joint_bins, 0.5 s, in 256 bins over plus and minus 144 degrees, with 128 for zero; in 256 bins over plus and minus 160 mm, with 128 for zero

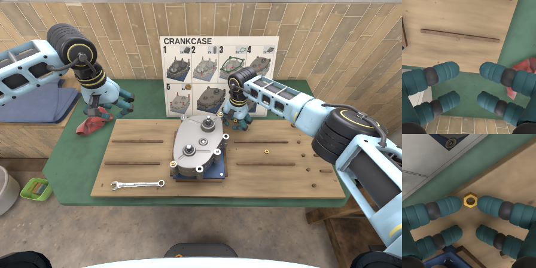R joints 68 15 -81 52 -109 79 -19, 579 -126 14, 0 -1 -100, -56 -83 1, 14, tips 19 -15 109, 19 16 109, -19 15 109, -19 -15 109. L joints 84 58 -83 104 -96 90 143, 491 255 182, 8 1 -100, -12 99 0, 18, tips 19 17 109, 19 -17 109, -19 -17 109, -19 17 109. Torso joints 784. Base. Head 0 55. Camera 127 1 603, 57 0 -82, 0 -100 0

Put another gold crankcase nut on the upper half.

128 128 128 128 128 128 128 9 128 130 127 128 128 128 128 123 128 128 133 128 128 128 128 128 128 128 128 40 128 128 128 128 128 128 128 128 128 128 128 128 128 128 128 128 128 128
